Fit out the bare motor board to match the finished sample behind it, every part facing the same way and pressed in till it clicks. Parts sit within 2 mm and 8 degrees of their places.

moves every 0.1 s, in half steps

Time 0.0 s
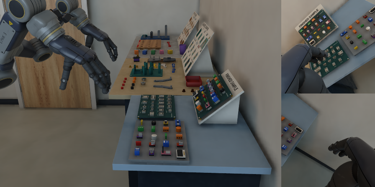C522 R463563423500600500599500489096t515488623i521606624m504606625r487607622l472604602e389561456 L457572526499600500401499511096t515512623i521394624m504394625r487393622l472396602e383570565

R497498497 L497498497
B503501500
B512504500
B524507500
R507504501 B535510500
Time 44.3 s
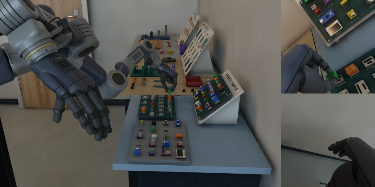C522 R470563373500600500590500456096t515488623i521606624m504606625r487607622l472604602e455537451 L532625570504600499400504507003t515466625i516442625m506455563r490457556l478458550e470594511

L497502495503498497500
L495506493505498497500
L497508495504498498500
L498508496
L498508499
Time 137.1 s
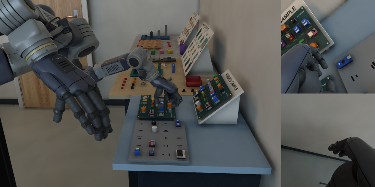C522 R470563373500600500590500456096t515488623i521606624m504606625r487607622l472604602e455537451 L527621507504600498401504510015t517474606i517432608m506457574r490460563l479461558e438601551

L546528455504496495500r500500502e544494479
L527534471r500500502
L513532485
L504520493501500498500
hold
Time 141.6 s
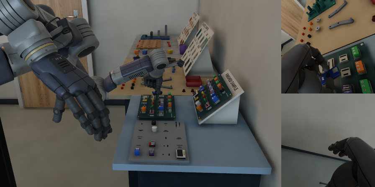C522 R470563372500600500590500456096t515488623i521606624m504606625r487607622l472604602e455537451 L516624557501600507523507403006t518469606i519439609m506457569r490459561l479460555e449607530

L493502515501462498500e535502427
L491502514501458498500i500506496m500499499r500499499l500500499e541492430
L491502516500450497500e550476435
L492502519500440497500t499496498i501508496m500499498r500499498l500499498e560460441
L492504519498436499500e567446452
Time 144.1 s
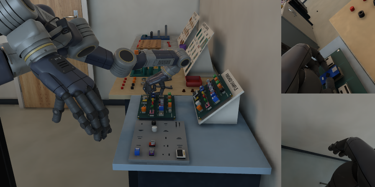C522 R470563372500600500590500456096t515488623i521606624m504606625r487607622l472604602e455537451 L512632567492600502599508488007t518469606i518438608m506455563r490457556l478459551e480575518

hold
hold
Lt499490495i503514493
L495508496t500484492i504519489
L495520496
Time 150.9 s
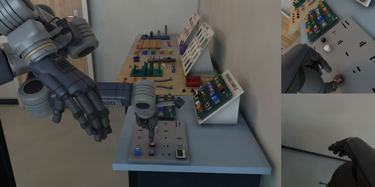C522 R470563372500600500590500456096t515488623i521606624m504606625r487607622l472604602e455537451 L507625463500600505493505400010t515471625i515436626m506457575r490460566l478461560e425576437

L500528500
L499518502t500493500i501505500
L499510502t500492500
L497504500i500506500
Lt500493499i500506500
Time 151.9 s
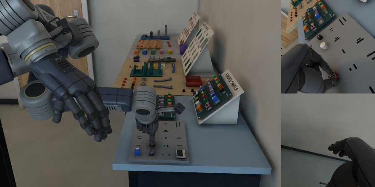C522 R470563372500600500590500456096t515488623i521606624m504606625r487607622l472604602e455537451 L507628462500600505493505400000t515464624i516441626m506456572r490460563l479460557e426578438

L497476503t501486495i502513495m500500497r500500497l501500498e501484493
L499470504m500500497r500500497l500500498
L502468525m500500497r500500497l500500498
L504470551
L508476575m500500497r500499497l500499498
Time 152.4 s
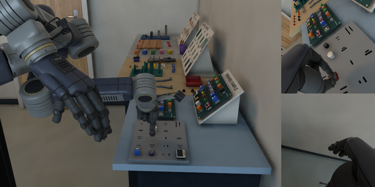C522 R470563372500600500590500456096t515488623i521606624m504606625r487607622l472604602e455537451 L508621470500600504493504400000t515464624i516441625m506456568r490460559l479460554e426575437

L512482591e523500506
L513488600m500500497r500499498l500499498e532500509
L512490601e537504512
L512492601m500500497r500499499l500499498e541506516
L513494600e546504517
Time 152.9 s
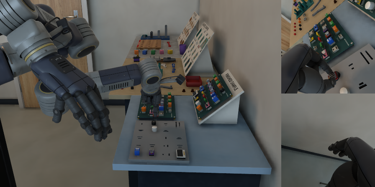C522 R470563372500600500590500456096t515488623i521606624m504606625r487607622l472604602e455537451 L512618498500600504492504400000t515464624i516441625m506456564r490458557l478458551e435576440

L513496600e550502521
L513494600m500499499r499499499e553502527
L513496600e555502531
L512498601e557500535
L512500601e559498539
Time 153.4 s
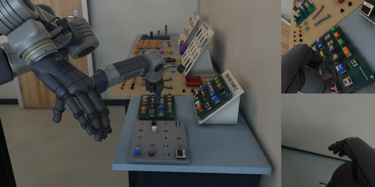C522 R470563372500600500590500456096t515488623i521606624m504606625r487607622l472604602e455537451 L516617526500600504492504400001t515464624i516441625m506455562r490457556l478458551e450576447

L513500600e561498546
L511502598e558496549
L511502598e556496555
L511504598e555498562
L513506597e551496564
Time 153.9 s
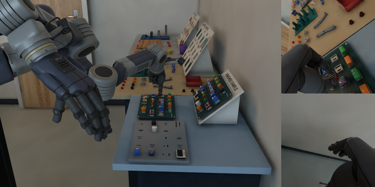C522 R470563372500600500590500456096t515488623i521606624m504606625r487607622l472604602e455537451 L520619554500600504493504400001t515464624i516441625m506455562r490457556l478458551e467575462

L510508587e542496562
L509512573e533500557
L506514555e521504544
L503514537e513506532
L501508517
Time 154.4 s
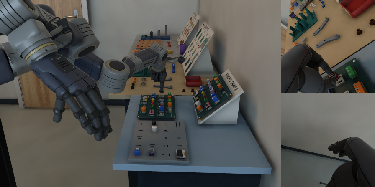C522 R470563373500600500590500456096t515488623i521606624m504606625r487607622l472604602e455537451 L523623570500600504493504400001t515464624i516441625m506455562r490457556l478458551e476574476

L499502504
hold
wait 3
L497498497
L497498495
hold
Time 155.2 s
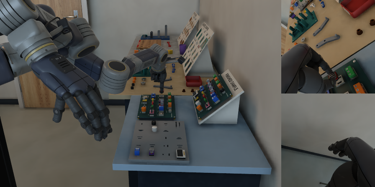C522 R470563373500600500590500456096t515488623i521606624m504606625r487607622l472604602e455537451 L523623570500600504492504400001t515464624i516441625m506455562r490457556l478458551e476575476

hold
hold
L498508499503500500500
L498516496504498501500
L498514496504498501500
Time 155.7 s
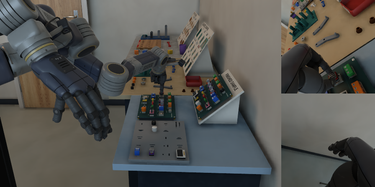C522 R470563373500600500590500456096t515488623i521606624m504606625r487607622l472604602e455537451 L523625569500600506493506400001t515464624i516441625m506455562r490457556l478458551e475577476

L498508499
L497508500
L497506500
hold
hold
L498498499
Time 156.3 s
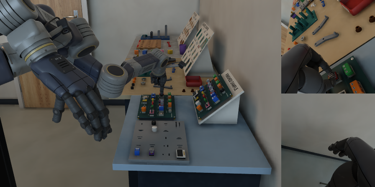C522 R470563372500600500590500456096t515488623i521606624m504606625r487607622l472604602e455537451 L523626570500600507493507400001t515464624i516441625m506455562r490457556l478458551e474578476

L498492499
hold
hold
hold
L496498499500498500500
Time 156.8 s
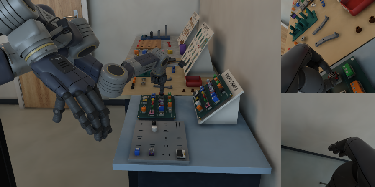C522 R470563373500600500590500456096t515488623i521606624m504606625r487607622l472604602e455537451 L523626569500600507494507400001t515464624i516441625m506455562r490457556l478458551e474578476

L496498499500496500500
L498500499
L498502499
L498504499
L498506499
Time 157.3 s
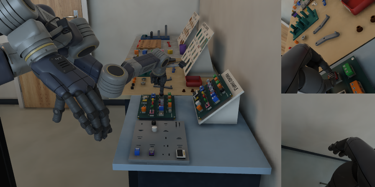C522 R470563372500600500590500456096t515488623i521606624m504606625r487607622l472604602e455537451 L523626569499600507495507400001t515463624i516441625m506455562r490457556l478458551e474578476

hold
hold
L497508497t502485495i503516494
L497514497t502482494i503518493
L496520499i503519493
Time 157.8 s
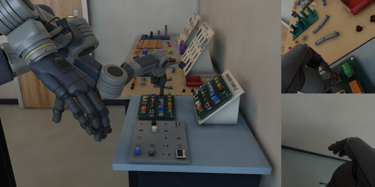C522 R470563372500600500590500456096t515488623i521606624m504606625r487607622l472604602e455537451 L523627569500600508495508400000t515463624i516441625m506455562r490457556l478458551e474579476

L496528499t502482493e497508503
L496528499e499506502
hold
hold
hold
L497508500t501491498i502510497
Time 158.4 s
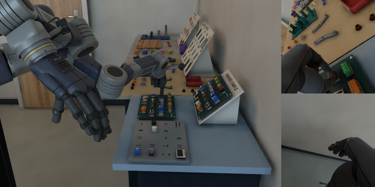C522 R470563372500600500590500456096t515488623i521606624m504606625r487607622l472604602e455537451 L523628569500600508495508400000t515463624i516441625m506455562r490457556l478458551e474579476

L497498500t500500501i500501500
L497498500t500501500i500499500
Lt500502499i499497500
Lt500503499i499496500
L496498499
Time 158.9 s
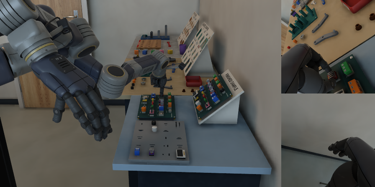C522 R470563372500600500590500456096t515488623i521606624m504606625r487607622l472604602e455537451 L522628569499600507495507400006t514466624i515437626m506455562r490457556l478458551e474579476

L497492500t500503500m500500501r500500501l500500501
L498488499t500503500m500501505r500500503l500502504
L498478499m500501504r500501503l501503504
L497470495500502500500t501505500i500498499m500501507r500502506l500501504
L495470475500512500500t501505500i500497499r500501504l501500502
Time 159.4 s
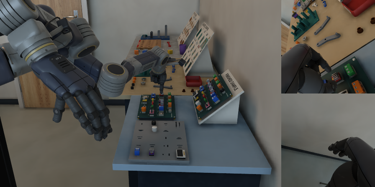C522 R470563373500600500590500456096t515488623i521606624m504606625r487607622l472604602e455537451 L522623568499600507493507400011t515471624i515434625m506457569r490459561l478460555e474577475

L490472450500524500500i500497500m500500503r500500504l501500502e480486452
L488478424500534500500m500500502r500500502l501500502e464488431
L485484409500542500500m500500502r500500502e451494425
L483488402500546500500m500500502r500500502l500500502e441498427
L484492401499548502500m500500502e437502435
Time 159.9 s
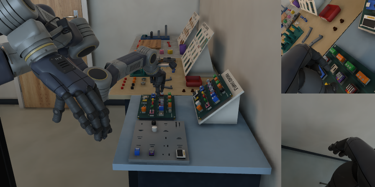C522 R470563372500600500590500456096t515488623i521606624m504606625r487607622l472604602e455537451 L519618545502600506457507410015t515474624i515431626m506457572r490459565l478460558e463575457

L484496401500548503500m500500502r500501501e437502442
L483496402499548502500m500500502r500501501l500500501
L484496401499548502500
L484500401499548502500
L484502403499548502500e435506472
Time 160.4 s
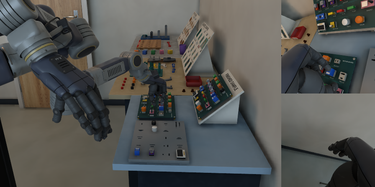C522 R470563372500600500590500456096t515488623i521606624m504606625r487607622l472604602e455537451 L515618517504600505421506439015t515474624i515431626m506457574r490460566l478461559e443577443

L484502403499548502500e438506477
L486504402497548500500e439510483
L486506402497548500500e442512488
L484506403499546502500
L483510405497546503500
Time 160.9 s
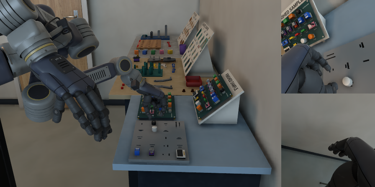C522 R470563372500600500590500456096t515488623i521606624m504606625r487607622l472604602e455537451 L511620490504600502402505481015t515474624i515431626m506457574r490460566l478461559e425580439

L487512413497542500500
L489514426497536500500
L491518445499526502500e477508502
L494518466499518502500e487506503
L496512483e496504502
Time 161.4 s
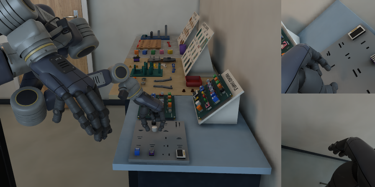C522 R470563372500600500590500456096t515488623i521606624m504606625r487607622l472604602e455537451 L509624474504600500400504508015t515474624i515431626m506457574r490460566l478461559e416584439

hold
L498498499498500499500
hold
hold
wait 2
L499500504
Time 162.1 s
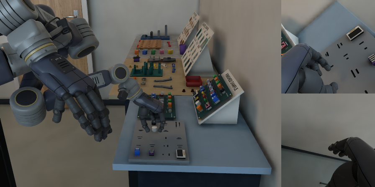C522 R470563372500600500590500456096t515488623i521606624m504606625r487607622l472604602e455537451 L509624473504600500400504508015t515474624i515431626m506457574r490460566l478461559e416584439

hold
hold
hold
L509474518
L520452535
L520450538
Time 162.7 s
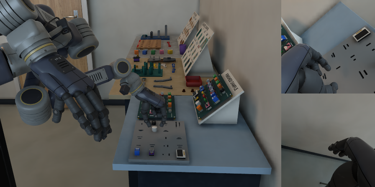C522 R470563372500600500590500456096t515488623i521606624m504606625r487607622l472604602e455537451 L511619477504600500400504508015t515474624i515431626m506457574r490460566l478461559e422583439

L517458530
L509474518
hold
hold
hold
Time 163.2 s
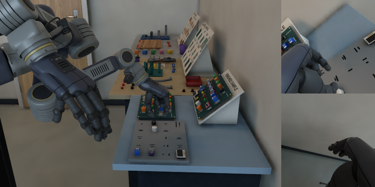C522 R470563372500600500590500456096t515488623i521606624m504606625r487607622l472604602e455537451 L514613481504600500400504508015t515474624i515431626m506457574r490460566l478461559e428581440

hold
hold
hold
L498500499
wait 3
L490494518e510494501
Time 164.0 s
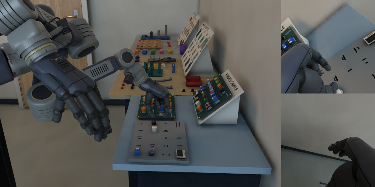C522 R470563372500600500590500456096t515488623i521606624m504606625r487607622l472604602e455537451 L514614481504600500400504508015t515474624i515431626m506457574r490460566l478461559e428581440

L483494536e516498503
L482520534e508514509
L485548527e494528513
L491552516e488530514
L498542506e489522509
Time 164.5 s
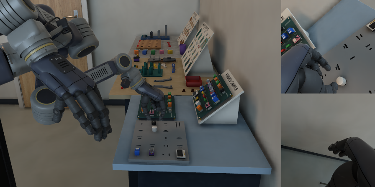C522 R470563372500600500590500456096t515488623i521606624m504606625r487607622l472604602e455537451 L511621489504600500400504508015t515474624i515431626m506457574r490460566l478461559e429585442

L499522502501500498500e492510504
L497506500
hold
hold
hold
hold
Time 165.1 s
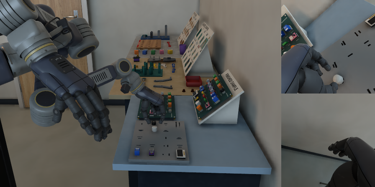C522 R470563372500600500590500456096t515488623i521606624m504606625r487607622l472604602e455537451 L511624489505600500400505508015t515474624i515431626m506457574r490460566l478461559e427586443

L498514499500506500500
L497528497499512502500
L497526500
L499518502t500498501i500505500
L498510499t500497501i500506500
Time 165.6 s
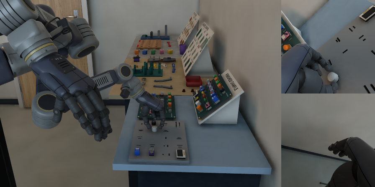C522 R470563372500600500590500456096t515488623i521606624m504606625r487607622l472604602e455537451 L511630489504600499401504513013t515474624i515434626m506457574r490460566l478461559e427589445

L498504499t500496501i501507500
Lt500495500i501507500
L497500500500502500500t500494500i501506500
Lt500496499i500504499
Lt500491497i501509496m500500498r500500498l501500499
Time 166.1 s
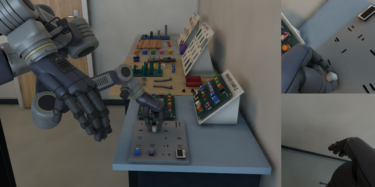C522 R470563372500600500590500456096t515488623i521606624m504606625r487607622l472604602e455537451 L510630488504600499401504514007t515470625i515439626m506457574r490460566l478461559e427590445

L499494502t501486495i502514494m500500497r500500497l501500497
L499486502t501484495i502515495m500500497
L498478499m500500497r500500497l501500497
L497470503m500500497r500500497
L495458519m500500497l501499498e527484496
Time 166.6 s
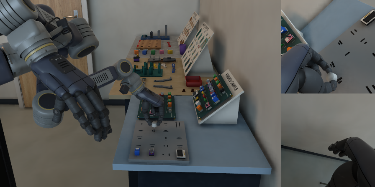C522 R470563372500600500590500456096t515488623i521606624m504606625r487607622l472604602e455537451 L510625489504600499401504514006t515469624i515440626m507456569r490460561l479460555e428589444

L491452542500498500500m500500497r500500497l500500498e543484502
L486458569e561492517
L483470592500498500500m500500497r500499497l500500498e578500534
L482482602500496500500e584506549
L479492605t502485496m500500497r500499498l500499498e583508559
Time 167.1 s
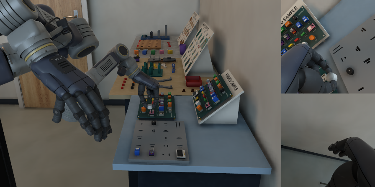C522 R470563372500600500590500456096t515488623i521606624m504606625r487607622l472604602e455537451 L506616512504600500401504511006t515469624i515440626m507456565r490459558l479460552e446587451

L479500605500496500500e580508570
L481508604e570510575
L481516594500496500500m500499498r500499499l500499499e556510573
L484522578e538512563
L488528555e520514545
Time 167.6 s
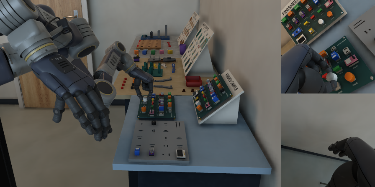C522 R470563373500600500590500456096t515488623i521606624m504606625r487607622l472604602e455537451 L502620537504600499400504508007t515469625i515440626m507455562r490458556l478458551e463590470

L491530532r499498499e505512525
L495518512
L497504503
hold
hold
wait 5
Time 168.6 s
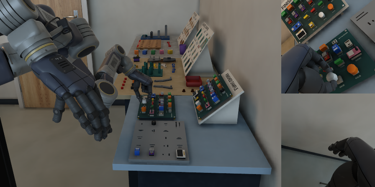C522 R470563372500600500590500456096t515488623i521606624m504606625r487607622l472604602e455537451 L501624540504600500400504508007t515469625i515440626m507455562r490457556l478458551e464592474

L498504496504498501500
L498508493507498501500
L498508496
L498508499
L498512499
